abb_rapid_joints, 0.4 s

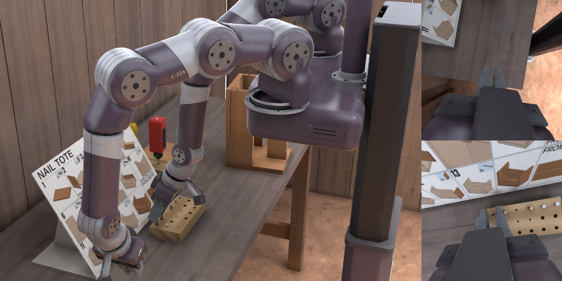R joints -45 77 37 59 60 -21 -15, 409 68 826, 43 0 -90, -1 -100 -1, 22. L joints 50 81 8 84 -145 -37 7, 314 370 889, 1 -52 -85, -100 0 -1, 13. Torso joints 927. Base. Camera -205 1259 1663, 33 -85 -42, -93 -36 0
T_ROB_R: MoveAbsJ [-45.4,76.6,36.8,58.5,60.3,-20.6,-15.3], vmax, fine, tool0;
T_ROB_R: g_MoveTo 22.0;
T_ROB_L: MoveAbsJ [49.7,80.9,7.6,83.9,-145.2,-37.2,6.7], vmax, fine, tool0;
T_ROB_L: g_MoveTo 12.5;
Set_torso [927.2];
Set_base [0.0,0.0,0.0];

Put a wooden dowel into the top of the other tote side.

T_ROB_R: MoveAbsJ [-45.4,80.5,35.4,55.9,60.5,-20.5,-15.6], vmax, fine, tool0;
Set_base [0.0,-0.2,0.0];
